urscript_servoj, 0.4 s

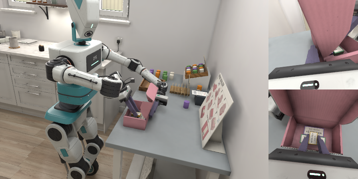R joints 88 14 -105 121 -132 89 111, 426 -9 900, 56 1 -83, 2 -100 0, 35. L joints 63 30 -81 61 -36 64 -95, 519 8 893, -14 -91 -38, -99 15 2, 0. Torso joints 373. Base. Camera 623 -1055 1554, -19 89 -42, 97 24 7
servoj([1.5393, 0.2363, -1.8349, 2.1067, -2.3024, 1.5566, 1.9412]) # right
rq_move(185) # right
servoj([1.1076, 0.5231, -1.4158, 1.0640, -0.6239, 1.1102, -1.6624]) # left
rq_move(255) # left
set_torso([0.373])
set_base([0.000, 0.000, 0.0000])

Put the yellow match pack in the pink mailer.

servoj([1.5364, 0.2413, -1.8376, 2.1078, -2.3068, 1.5490, 1.9388]) # right
rq_move(165) # right
servoj([1.1066, 0.5220, -1.4157, 1.0624, -0.6237, 1.1106, -1.6631]) # left
set_base([0.000, 0.000, -0.0004])
